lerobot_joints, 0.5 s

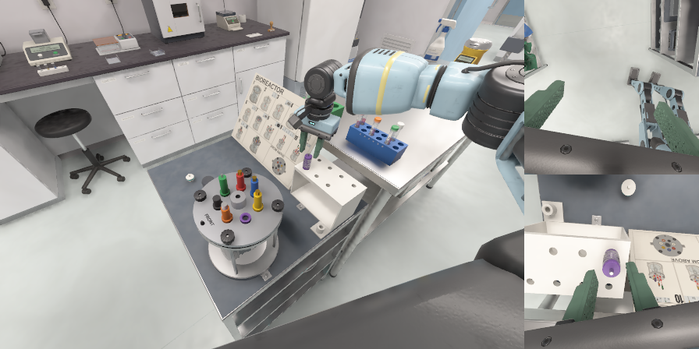R joints 118 38 -109 73 101 -79 -94, 593 -290 211, 0 0 -100, 79 61 0, 35. L joints 129 87 -79 126 -70 114 -136, 308 411 386, 0 0 -100, 0 -100 0, 110. Torso joints 461. Base. Head -16 46. Camera 157 -22 619, 67 -19 -72, -27 -96 0
{"right_j1.pos": 118.4, "right_j2.pos": 37.6, "right_j3.pos": -109.2, "right_j4.pos": 73.3, "right_j5.pos": 100.7, "right_j6.pos": -78.7, "right_j7.pos": -94.4, "right_grip.pos": 32, "left_j1.pos": 129.4, "left_j2.pos": 86.7, "left_j3.pos": -79.0, "left_j4.pos": 126.0, "left_j5.pos": -69.7, "left_j6.pos": 113.6, "left_j7.pos": -136.1, "left_grip.pos": 100, "t1.pos": 460.9, "forward.pos": 0.0, "left.pos": 0.0, "turn_left.pos": 0.0, "pan.pos": -15.7, "tilt.pos": 46.0}

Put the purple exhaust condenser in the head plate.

{"right_j1.pos": 114.1, "right_j2.pos": 36.7, "right_j3.pos": -110.8, "right_j4.pos": 72.0, "right_j5.pos": 99.3, "right_j6.pos": -73.8, "right_j7.pos": -94.5, "right_grip.pos": 32, "left_j1.pos": 129.4, "left_j2.pos": 86.6, "left_j3.pos": -79.0, "left_j4.pos": 126.1, "left_j5.pos": -69.7, "left_j6.pos": 113.6, "left_j7.pos": -136.1, "left_grip.pos": 100, "t1.pos": 461.0, "forward.pos": 0.0, "left.pos": 0.1, "turn_left.pos": 0.0, "pan.pos": -15.8, "tilt.pos": 46.0}
